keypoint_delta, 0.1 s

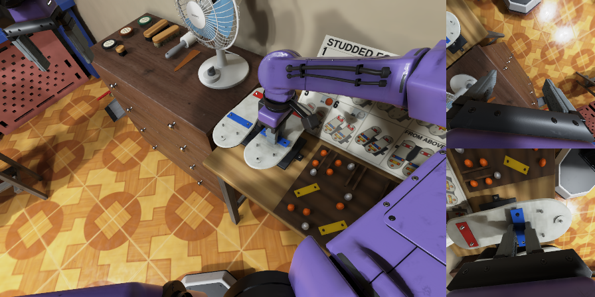R 77 509 372, 0 100 0, -65 0 -76, 21. L -383 264 442, 0 100 0, -100 0 -10, 94. Base. Camera 681, -10 83 55, 99 13 0

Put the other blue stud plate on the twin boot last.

R500508499487500484514500516 L500500500 B500500500
